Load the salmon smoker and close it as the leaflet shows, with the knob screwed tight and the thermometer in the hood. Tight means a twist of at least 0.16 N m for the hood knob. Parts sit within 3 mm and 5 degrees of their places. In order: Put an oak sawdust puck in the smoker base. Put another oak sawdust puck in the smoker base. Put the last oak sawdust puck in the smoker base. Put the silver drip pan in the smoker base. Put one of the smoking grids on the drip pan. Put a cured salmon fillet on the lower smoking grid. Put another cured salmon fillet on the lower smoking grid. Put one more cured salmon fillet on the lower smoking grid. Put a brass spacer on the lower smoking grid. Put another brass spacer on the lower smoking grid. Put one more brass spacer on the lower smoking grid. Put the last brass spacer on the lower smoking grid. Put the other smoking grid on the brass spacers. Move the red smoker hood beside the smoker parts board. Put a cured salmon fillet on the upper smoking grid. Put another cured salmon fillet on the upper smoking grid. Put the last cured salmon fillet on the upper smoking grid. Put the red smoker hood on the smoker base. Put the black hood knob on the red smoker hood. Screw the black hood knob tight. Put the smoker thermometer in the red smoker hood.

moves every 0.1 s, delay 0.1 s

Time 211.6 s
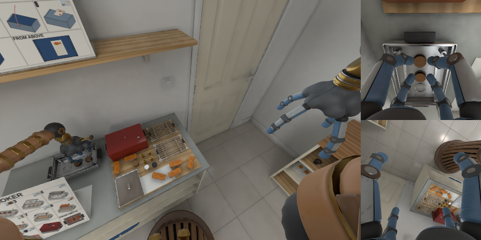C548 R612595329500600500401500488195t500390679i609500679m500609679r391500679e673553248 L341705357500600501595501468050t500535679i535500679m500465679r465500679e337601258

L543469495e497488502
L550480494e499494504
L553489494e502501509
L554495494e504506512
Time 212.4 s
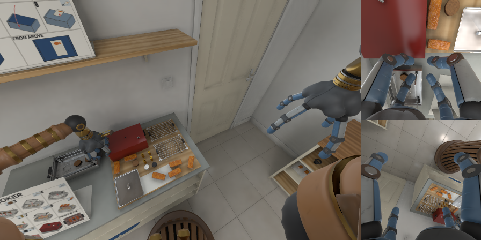C548 R612595329500600500401500488195t500390679i609500679m500609679r391500679e672553249 L383690353499600501595501469050t500535679i535500679m500465679r465500679e336597262

L554499493e510510524
L553500493e512512525
L551507494e514517525
L548518494e517521525
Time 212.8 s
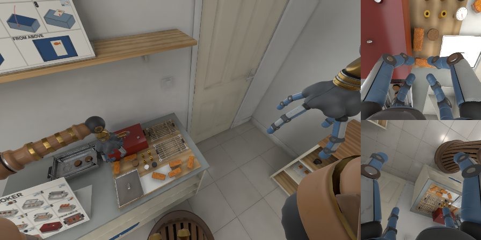C548 R612595329500600500401500488195t500390679i609500679m500609679r391500679e672553248 L407690351500600500595500470050t500535679i535500679m500465679r465500679e341602272

L537530495e517524518
L524537497e516525510
L512534497e511520504
L504525498
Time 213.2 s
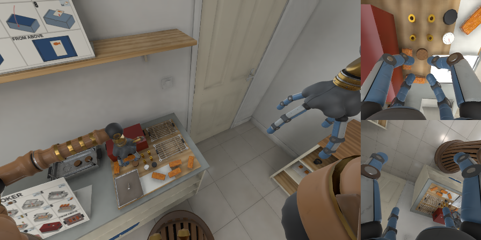C548 R612595329500600500401500488195t500390679i609500679m500609679r391500679e672553248 L423702349500600499595500469050t500535679i535500679m500465679r465500679e348612280

L500512499
hold
hold
hold
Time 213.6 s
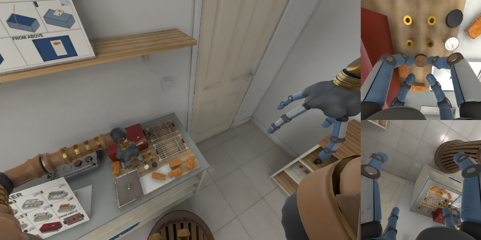C548 R612595329500600500401500488195t500390679i609500679m500609679r391500679e672553248 L425709349500600499595500469050t500535679i535500679m500465679r465500679e350616280

L499500499
hold
L499500498
L498500498
hold
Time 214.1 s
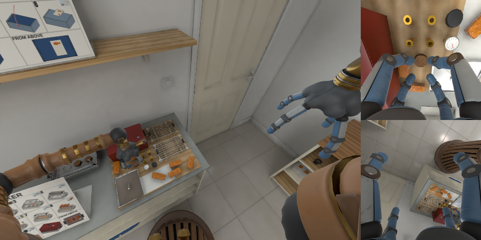C548 R612595329500600500401500488195t500390679i609500679m500609679r391500679e672553248 L424709349500600500595500469050t500535679i535500679m500465679r465500679e349616280

hold
hold
L500507499
L500516500
L500520500
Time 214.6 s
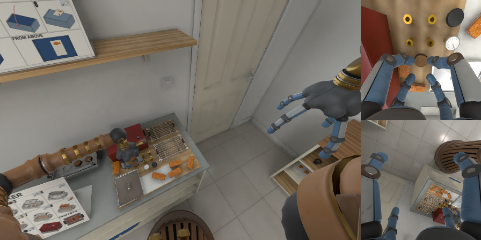C548 R612595329500600500401500488195t500390679i609500679m500609679r391500679e672553248 L424710349500600500595500469050t500535679i535500679m500465679r465500679e350617280

L499520499501500500500e505508500
L500517498e503505500
L499511499
L499505499
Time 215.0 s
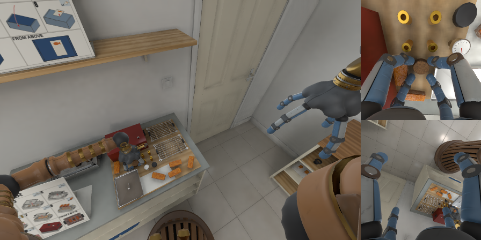C548 R612595329500600500401500488195t500390679i609500679m500609679r391500679e672553248 L425719349500600500595500469050t500535679i535500679m500465679r465500679e352620280

hold
hold
Lt500498500i497500500m500503500r502500500
Lt500496500i495500500m500506500r505500500
Lt500496500
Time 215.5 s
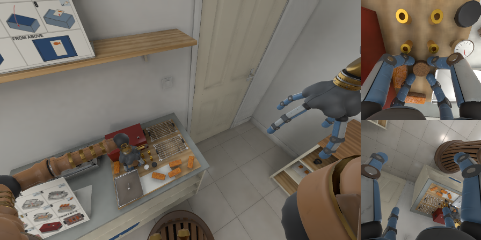C548 R612595329500600500401500488195t500390679i609500679m500609679r391500679e672553248 L424720349500600500595500469046t500533679i533500679m500468679r467500679e352621279

Lt500496500i495500500m500506500r505500500
Lt500496500i495500500m500506500r505500500
Lt500495500i495500500m500506500r505500500
Lt500499499i498500499m500503498r501500499
Lt500494497i491500495m500510494r509500495
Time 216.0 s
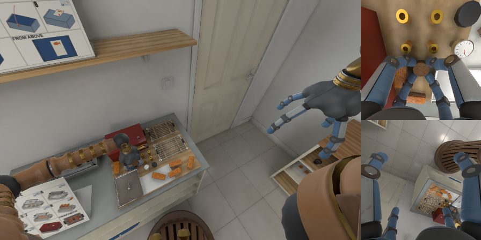C548 R612595329500600500401500488195t500390679i609500679m500609679r391500679e672553248 L424720349500600500595500469038t500530680i529500680m500472680r471500680e352621279

Lt500489494i483500491m500518490r516500491
Lt500486493i479500489m500522489r520500490
L500498499m500520489
L499487499m500520490
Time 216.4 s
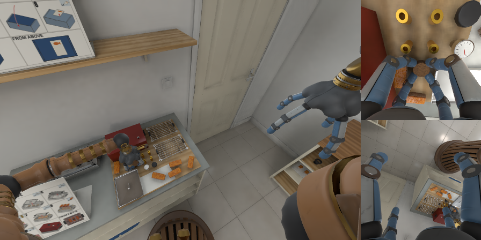C548 R612595329500600500401500488195t500390679i609500679m500609679r391500679e672553248 L424720349500600500595500469035t500529678i528500678m500474678r472500678e352621279

L498474499
L493461499e489480500
L486453498e486474498
L475455498e482472490
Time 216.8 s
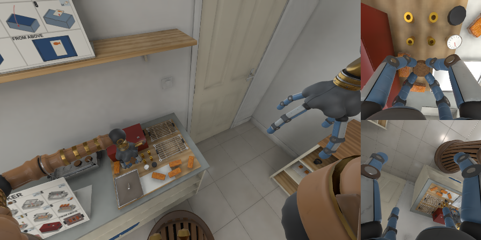C548 R612595329500600500401500488195t500390679i609500679m500609679r391500679e672553248 L421704349500600501595500469035t500529678i528500678m500474678r473500678e347613278

L464462497e481473482
L454474496e482476476
L448485496e484480472
L445494496e487484472
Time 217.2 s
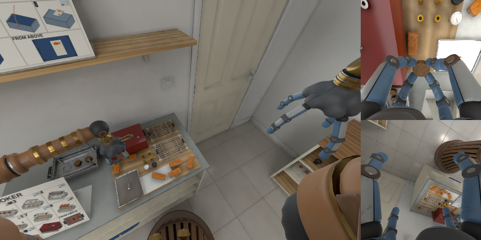C548 R612595329500600500401500488195t500390679i609500679m500609679r391500679e672553248 L406692348500600501595500469035t500529678i528500678m500474678r473500678e340604271

L445500496e489486473
L445503496e491489474
L445502496e493491476
L445502496e495493480
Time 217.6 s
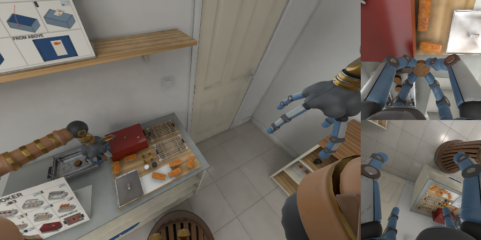C548 R612595329500600500401500488195t500390679i609500679m500609679r391500679e673553248 L381693347501600500595500469035t500529678i528500678m500474678r473500678e335598258

L445502496e496493483
L446502496e496492485
L445501496e497493487
L446501496e498495490
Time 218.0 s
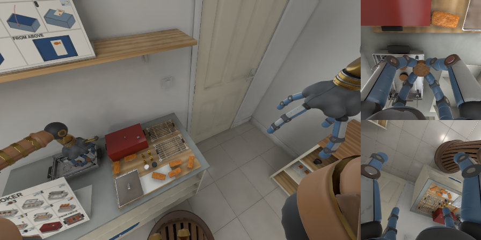C548 R612595329500600500401500488195t500390679i609500679m500609679r391500679e673553249 L357694345501600500595499469035t500529678i528500678m500474678r473500678e333594249

L446502496e499497493
L446502496e499497495
L446502495e499497499
L446503495
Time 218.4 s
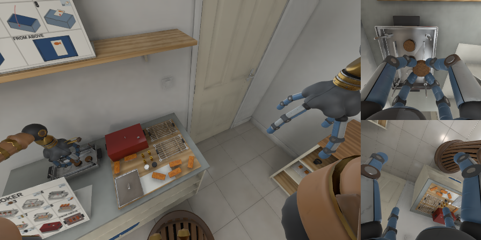C548 R612595329500600500401500488195t500390679i609500679m500609679r391500679e673553249 L333695344501600500595499469035t500529678i528500678m500474678r473500678e333592245

L448507496
L456518497
L467529498e505515513
L482530498e505514512
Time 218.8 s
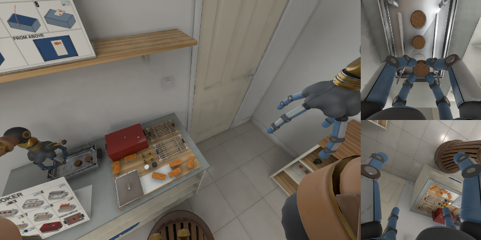C548 R612595329500600500401500488195t500390679i609500679m500609679r391500679e673553249 L311701343502600500595499469035t500529678i528500678m500474678r473500678e334595246

L494524499500501502500e505512507
L501513499e503508503
Le501503500
hold
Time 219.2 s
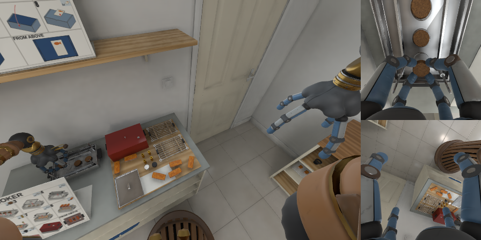C548 R612595329500600500401500488195t500390679i609500679m500609679r391500679e673553248 L308710342500600500595500469035t500529678i528500678m500474678r473500678e336600249

L501499499
L500501500
L500507500
L500514500
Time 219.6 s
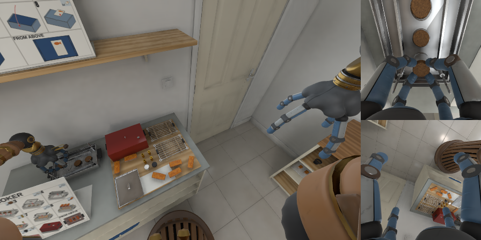C548 R612595329500600500401500488195t500390679i609500679m500609679r391500679e673553249 L308711343500600500595500469035t500529678i528500678m500474678r473500678e335601250

L500519500
L501520500e505511508
L501515499e503506507
L501509498
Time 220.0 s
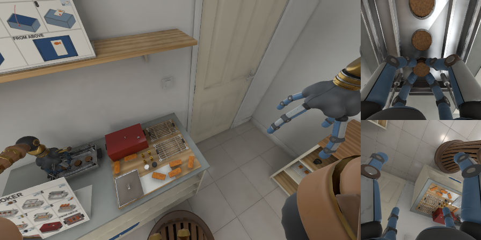C548 R612595329500600500401500488195t500390679i609500679m500609679r391500679e673553249 L308719343500600500595500468035t500529678i528500678m500474678r473500678e337605252

L500503499
hold
hold
L500501499
Lt500489495i485500493m500514493r514501494
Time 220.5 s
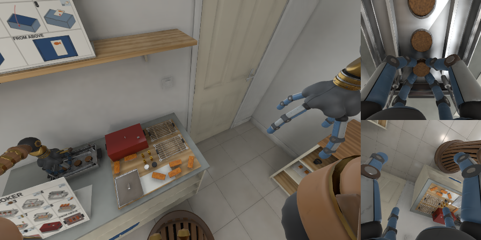C548 R612595329500600500401500488195t500390679i609500679m500609679r391500679e673553249 L307721343500600500595500469035t500529678i528500678m500474678r473500678e338606253

Lt500496498i495500498m500505498r505500498
Lt500501500i501500500m500499500r499500500
Lt500501500i501500500m500499500
Lt500502500i501500500m500498500r498500500
Lt500502500i502500500m500498500r498500500
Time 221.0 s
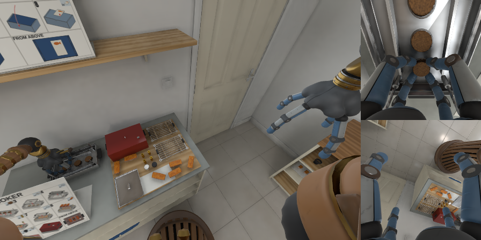C548 R612595329500600500401500488195t500390679i609500679m500609679r391500679e673553249 L308721343500600500595500469039t500531679i530501679m500472679r471500678e338606253

Lt500503500i503500500m500496500r497500500
Lt500503500i504500500m500497500
Li502500500
Li502500500m500498500r499500500
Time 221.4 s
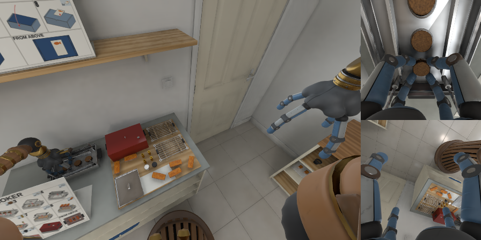C548 R612595329500600500401500488195t500390679i609500679m500609679r391500679e673553249 L308721343500600500595500469047t500535679i534501679m500468679r468500678e338607253

Lt500499500m500497500r498500500
Lt500499500i501499500
hold
Lr499500501
Lt500501500m500499500
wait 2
L502498499
hold
L501498499
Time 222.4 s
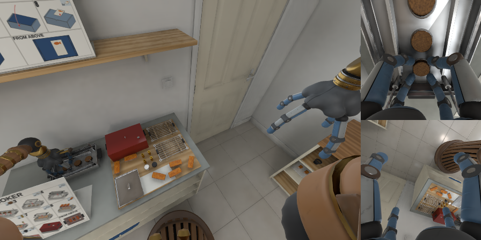C548 R612595329500600500401500488195t500390679i609500679m500609679r391500679e673553249 L308721343500600500595500469050t500535679i534500679m500465679r466500679e338606253

hold
hold
hold
L501487499
L502473500
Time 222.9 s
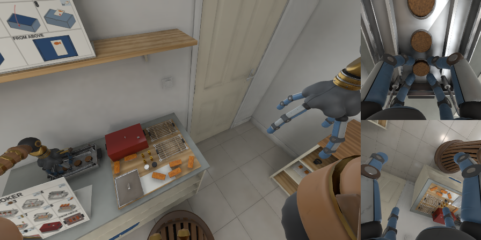C548 R612595329500600500401500488195t500390679i609500679m500609679r391500679e673553248 L308719343500600500595500469050t500535679i534500679m500465679r466500679e337605252

L504461501e492478492
L510454501500501499500e491474492
L518452504500503499500e492474494
L527457508500504500500e494477498
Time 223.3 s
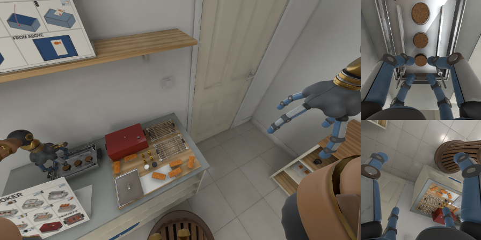C548 R612595329500600500401500488195t500390679i609500679m500609679r391500679e673553249 L312700344500600501594500467050t500535679i534500679m500465679r466500679e333594247

L538470512500506500500e497485504
L547484513499508499500e500494509
L552495509499509499500e500497510
L554500503500509499500e500499506
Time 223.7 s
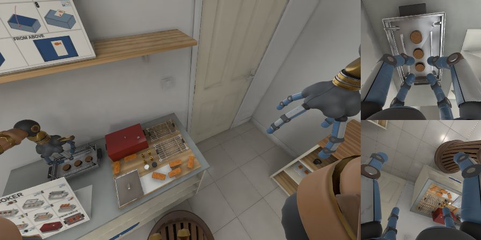C548 R612595329500600500401500488195t500390679i609500679m500609679r391500679e673553249 L329692349499600500591501458050t500535679i534500679m500465679r466500679e333591248

L553501496500509499500e501503503
L552500490500510499500e501503500
L552501485500510499500e500502497
L551501483500510499500e500502498
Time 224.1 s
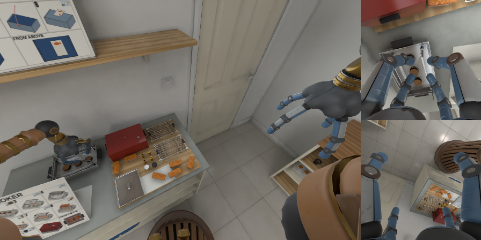C548 R612595329500600500401500488195t500390679i609500679m500609679r391500679e673553248 L352692346499600500583501445050t500535679i534500679m500465679r466500679e332590249

L550501481500510499500e501504499
L549502480500510499500e501504500
L549502478499510499500
L548501476499511499500
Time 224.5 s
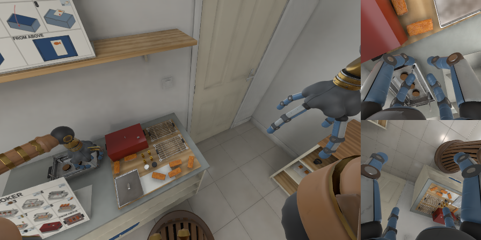C548 R612595329500600500401500488195t500390679i609500679m500609679r391500679e673553249 L374693338500600501574501433050t500535679i534500679m500465679r466500679e332591247

L547501475500511499500
L547501475500510500500e502505507
L547501474499510500500e502505511
L547502475499510499500e504508514
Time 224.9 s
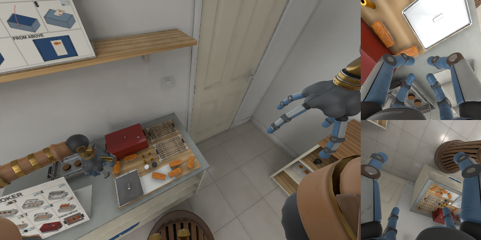C548 R612595329500600500401500488195t500390679i609500679m500609679r391500679e672553249 L398694326499600500560501420050t500535679i534500679m500465679r466500679e333594250

L547504475500510499500
L545507476500510499500
L538519479499508500500
L528529484499506500500
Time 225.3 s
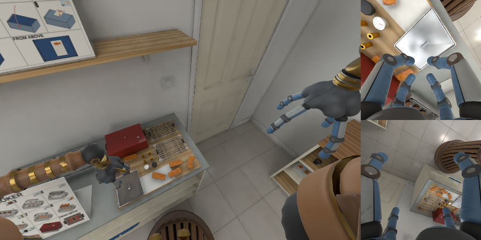C548 R612595329500600500401500488195t500390679i609500679m500609679r391500679e672553249 L416697317500600501549501413050t500535679i534500679m500465679r466500679e335599254

L516529491500504499500e508519508
L506522496e505511503
L500512498
hold
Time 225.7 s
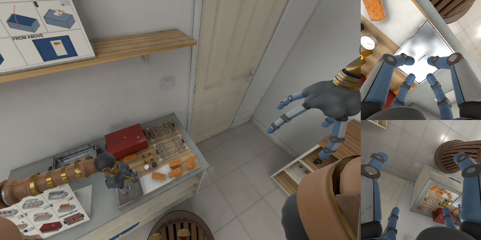C548 R612595329500600500401500488195t500390679i609500679m500609679r391500679e672553249 L422708313500600500545500411050t500535679i534500679m500465679r466500679e339608258

hold
L500499499
L500501499t500498500i497500500m500503500r503500500
L500508497i496500499m500503499r504500499
